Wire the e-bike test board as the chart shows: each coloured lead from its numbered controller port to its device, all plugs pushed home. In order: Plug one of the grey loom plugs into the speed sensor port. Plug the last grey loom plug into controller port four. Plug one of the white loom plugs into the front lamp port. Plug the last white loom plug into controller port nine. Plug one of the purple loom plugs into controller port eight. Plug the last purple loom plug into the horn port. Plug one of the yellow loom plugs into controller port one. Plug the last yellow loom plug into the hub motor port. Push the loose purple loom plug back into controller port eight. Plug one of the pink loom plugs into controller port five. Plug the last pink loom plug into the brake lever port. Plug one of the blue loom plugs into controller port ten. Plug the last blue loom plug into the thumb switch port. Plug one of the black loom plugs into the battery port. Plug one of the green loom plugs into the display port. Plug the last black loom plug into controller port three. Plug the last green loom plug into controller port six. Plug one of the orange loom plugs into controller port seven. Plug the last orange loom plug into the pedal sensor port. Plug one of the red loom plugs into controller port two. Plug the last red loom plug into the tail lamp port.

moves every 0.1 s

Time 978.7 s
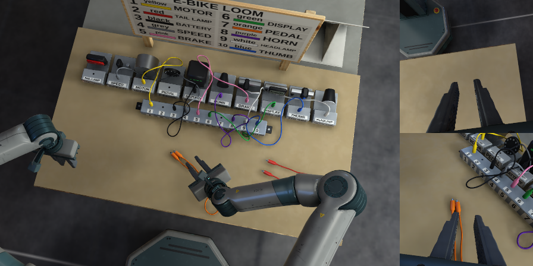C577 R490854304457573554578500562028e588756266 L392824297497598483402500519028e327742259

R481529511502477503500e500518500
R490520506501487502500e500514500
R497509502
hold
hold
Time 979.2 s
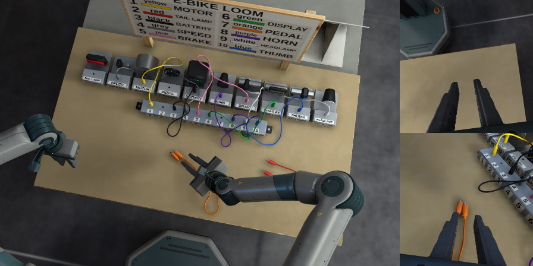C577 R486860306448571548568500574028e588760266 L392824297497598483402500519028e327742259

hold
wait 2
R502499500 L502499499
L502498499
hold
R502499499
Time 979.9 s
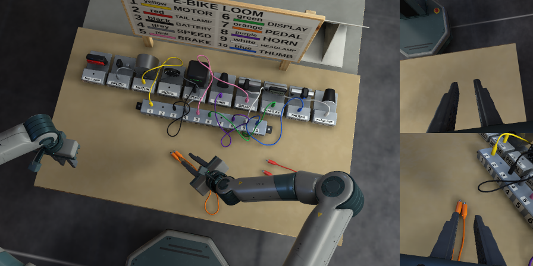C577 R486860306448571548568500574028e588760266 L392824297497598483402500519028e327742259

hold
hold
L501499498
R500500499500500499482
R492502504494500494500e471479517 Le502500502
R483505509488500487500e438455532 L501499499
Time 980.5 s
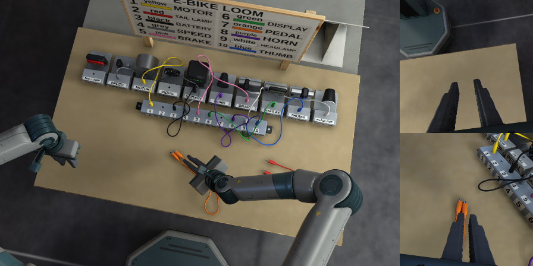C577 R486861307450574545568500574009e587759267 L392824297497598483402500519028e327742259

R478505512484501482500e416441537
R479504511483501482500e409439531
R483504508484501483500e408442522
R487503507485501484500e398442514
R490501507487501486500e403452507
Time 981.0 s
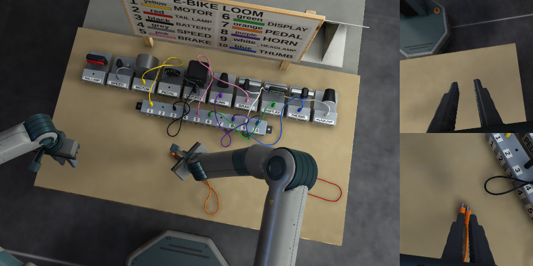C577 R478864311470592527568501573009e553737278 L392824297497598483402500519028e327741259

R490501507490502488500e419467502
R491501507491502490500e443487501
R491502505492501491500e465502502
R491502503491500491500e486515504
R491503502491500491500e495525506
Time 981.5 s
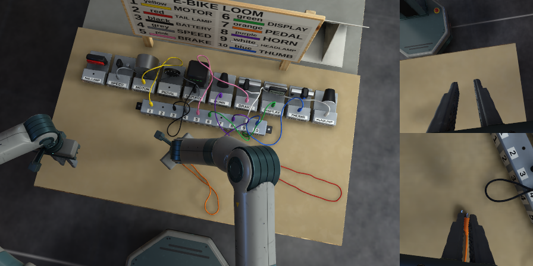C577 R474865314484598516569499572009e530730279 L392824297497598483402500519028e327741259

R488506503490501490500e495537508
R483513508488501487500e488556509
R480519508487501488500e483566508
R485523505490500491500e486561505
R494520500e497544502
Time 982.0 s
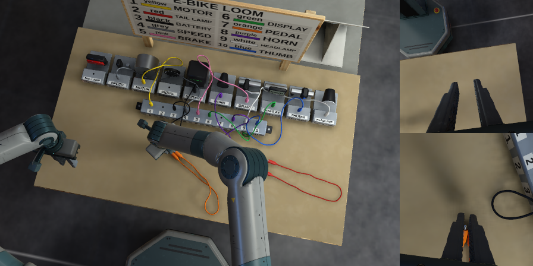C577 R467871317499600500569500572009e526750282 L392824297497598483402500519028e327741259

R503512494e506525501
R507505492e510514501
hold
R503500496501501500491
hold
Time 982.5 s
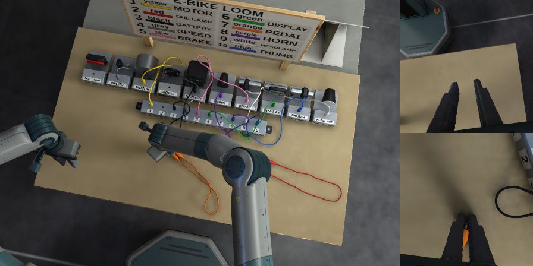C577 R469874316500600500570500572005e529755282 L392824297497598483402500519028e327741259

hold
R501499499500500501500
R496498497500495501500e501506501
R487496492500486500500e500515500 Le501502502
R477496488500479500500e498522499
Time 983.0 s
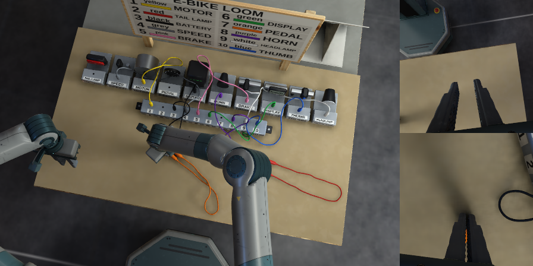C577 R466873314500600500564500577004e529756282 L392824297497598483402500519028e327741259

R473498486500476500500e495528499
R477502488500479500500e492527499
R486502492
R494500496500494500524
hold
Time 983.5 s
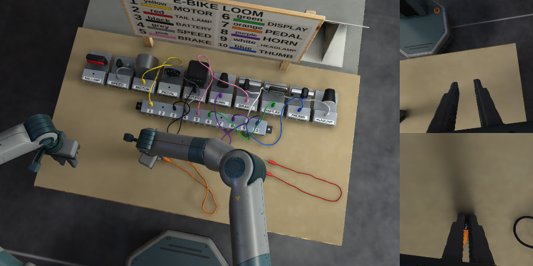C577 R459873311500600500546500589024e528764282 L392824297497598483402500519028e327742259

hold
hold
R501493498502500503500
R503479498505500508500
R509469496509500516500
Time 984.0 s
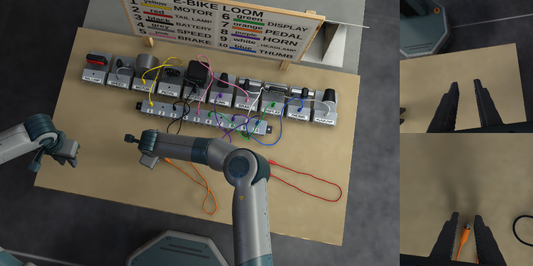C577 R459871311496600503545500589028e530762282 L392824297497598483402500519028e327742259

R517468493513500525500
R523474488516500532500
R526481484518500536500
R527486481518499537500
R529490479517499536500
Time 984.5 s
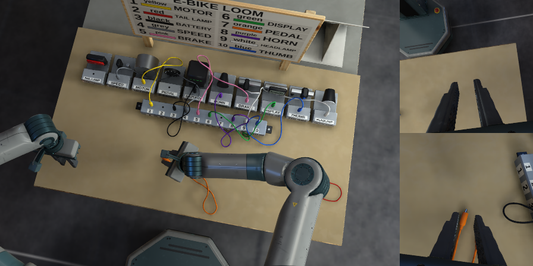C577 R469862307454586524546499589028e569762276 L392824297497598483402500519028e327742259

R527493481514499530500
R520495486509500519500
hold
R503499497502500504500
hold
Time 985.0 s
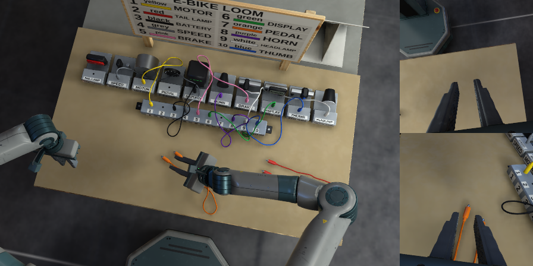C577 R475860303437571532545500589028e592778261 L392824297497598483402500519028e327742259

hold
hold
hold
hold
hold
hold
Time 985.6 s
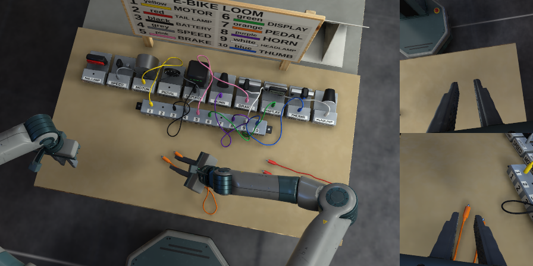C577 R475860303437570532545500589028e593779260 L392824297497598483402500519028e327742259

hold
hold
R491508503500506500500
R482517508500512500500
R476524510500514500500
R478525511500512500500
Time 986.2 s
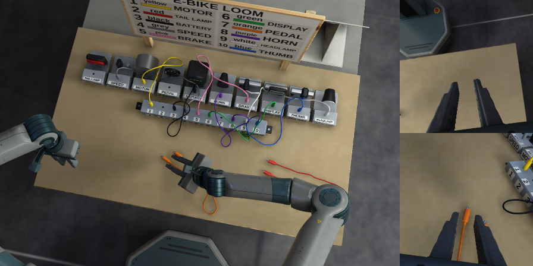C577 R470865305440571537553500585028e588789260 L392824297497598483402500519028e327742259

R484522508501508500500
R490518505
R496512502
hold
hold
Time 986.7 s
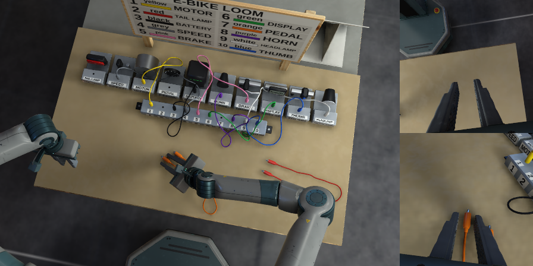C577 R466872308443571542559500581028e583798260 L392824297497598483402500519028e327742259

R500500499500500500472
hold
hold
hold
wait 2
R504486502499505498500
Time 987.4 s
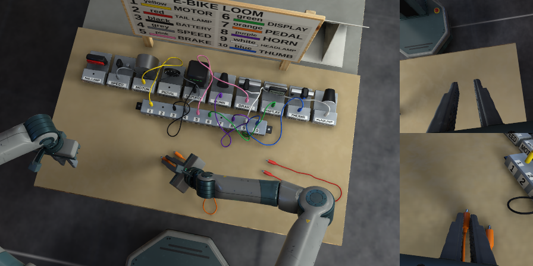C577 R466872308443571542559500581012e583798260 L392824297497598483402500519028e327742259

R508473504497511497500e499489506
R511464507494520494500e491488511
R512465507492528492500e480490516
R513469507490534491500
R514473508488537491500
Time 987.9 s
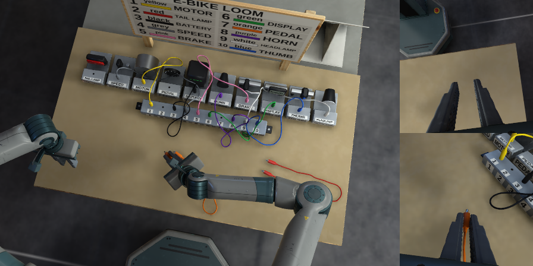C577 R469861310461578549579501562012e578794264 L392824297497598483402500519028e327742259

R516476509487539492500
R517479509486539493500
R518482509486539495500
R518484509485539496500
R518486510485539498500
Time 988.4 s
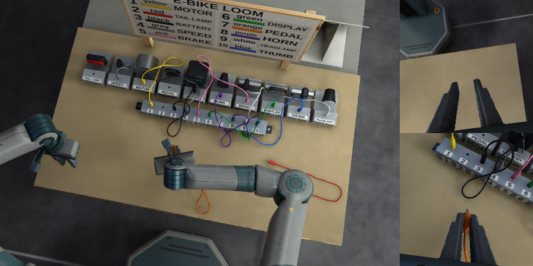C577 R476853315494590544599501513012e564790272 L392824297497598483402500519028e327742259

R517488510485538500500
R517489510485538502500
R518490509485538504500
R518491509486538505500
R518493509487538506500
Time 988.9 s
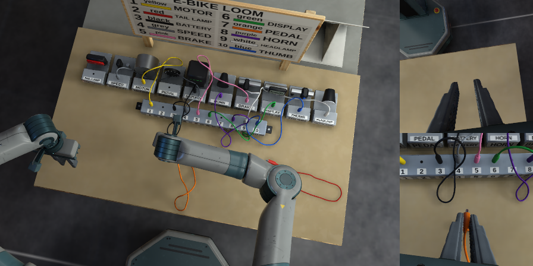C577 R482849319509597524594500465012e556789274 L392824297497598483402500519028e327742259

R518494510488538508500
R518494510489538509500
R518494510490538510500
R518494510491537511500
R518495510493537513500
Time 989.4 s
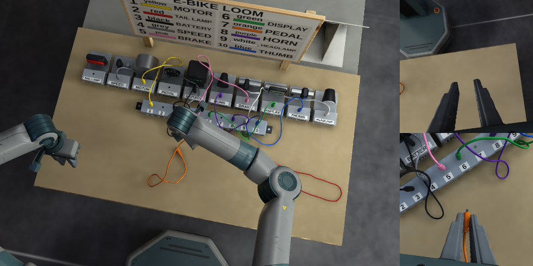C577 R489847324503600502558500419012e556791274 L392824297497598483402500519028e327742259

R518495510494537514500
R519495510496538514500
R518495510496538515500
R518495510498538515500
R518495511500538516500
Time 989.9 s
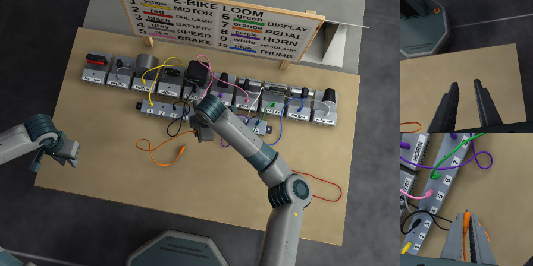C577 R496845328485599498514500401012e565797269 L392824297497598483402500519028e327742259

R519495511502538515500
R520495511503538515500
R519494511504537515500
R519494511506537515500
R520495512508538514500
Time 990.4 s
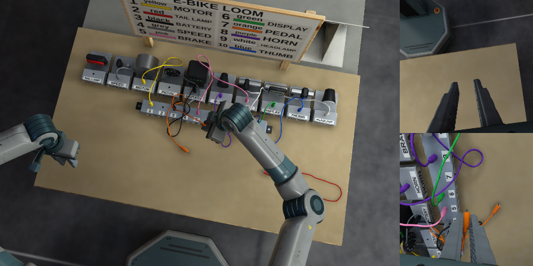C577 R503844333467593514462500408012e577806258 L392824297497598483402500519028e327742259

R521496512509538513500
R521496513510538511500
R521496513511537510500
R522498515513538509500
R522501515514538508500
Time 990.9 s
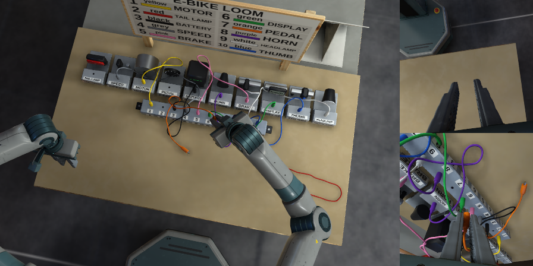C577 R512842339469583547417500444012e583818247 L392824297497598483402500519028e327742259

R521507516515538507500
R518515515514536505500
R511529513511527503500
R505539509507517501500
R502540505
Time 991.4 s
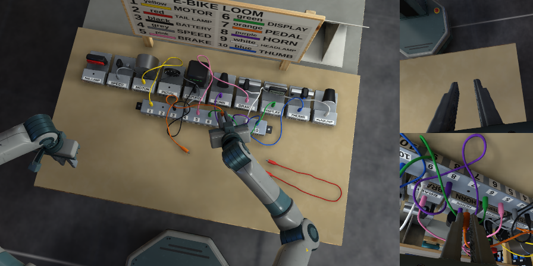C577 R518850346489572569401500485012e577831238 L392824297497598483402500519028e327742259

R501533502
R501521500
hold
hold
hold
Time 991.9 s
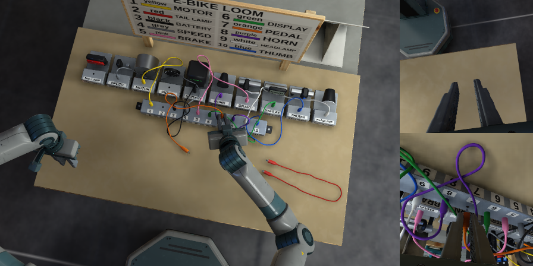C577 R518859346491571570401500487012e574835234 L392824297497598483402500519028e327742259

hold
R501501499500500501500
R501503499
R501507499
R501510499
R501514499
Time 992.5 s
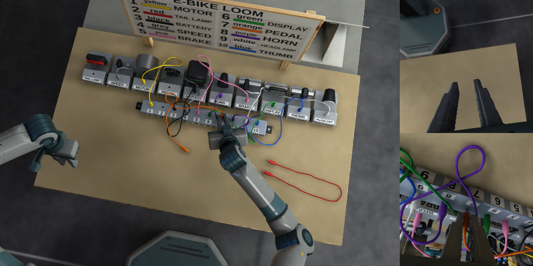C577 R518861346490571570401500487012e574836234 L392824297497598483402500519028e327742259

R501518498
R501517498
R501514498
R501504498
R501499498e502495506
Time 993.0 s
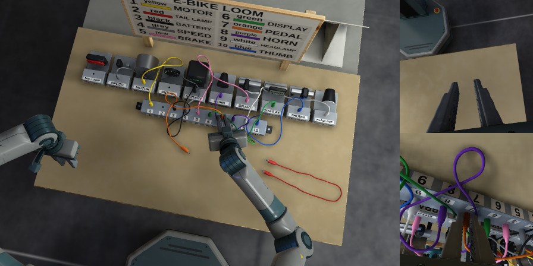C577 R518863346490569572401500487012e574837232 L392824297497598483402500519028e327742259

R501498498
hold
hold
hold
R501498498500500500516
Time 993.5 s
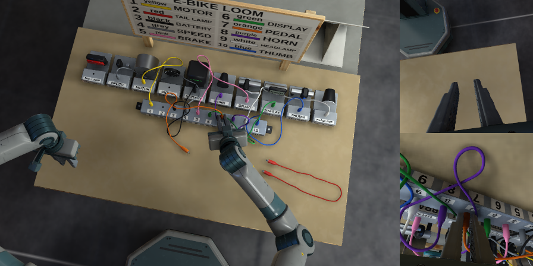C577 R518863347490571570401500487012e575836233 L392824297497598483402500519028e327742259

hold
hold
R501499499
R502492494 L510502502499497500500
R503479483 L526506508496493501500
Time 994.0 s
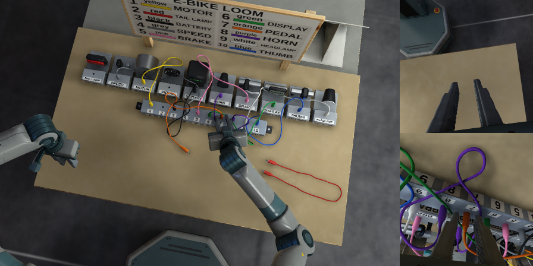C577 R518862346490571570401500487028e575836233 L393824297497598482402500518028e327742260

R505464469499501500500 L546511515492487501500e540493546
R509453458497501500500 L562514521488481501500e555495558
R514446451494502499500 L572517524485475500500e563501560
R520444447489503499500 L576519526483471499500e566512557
R527444444484505499500 L577520526481468498500e564520550
